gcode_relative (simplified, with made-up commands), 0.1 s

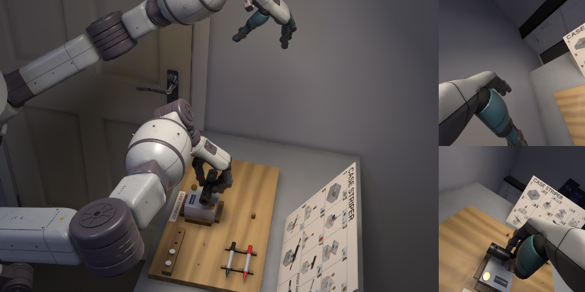R 771 -22 141, -5 6 -100, 92 -38 -7, 19, tips 21 37 153, 35 76 155, 8 77 154. L 936 195 479, -16 34 -93, -99 -4 15, 119, tips 21 14 152, 30 -130 154, 6 -130 154. Base. Camera 548 -1090 1157, 17 76 -63, 98 -17 6

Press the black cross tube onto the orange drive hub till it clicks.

T1 G91 G1 X0.0 Y-0.1 Z5.7 A0.0 B0.0 C0.0 S4.0
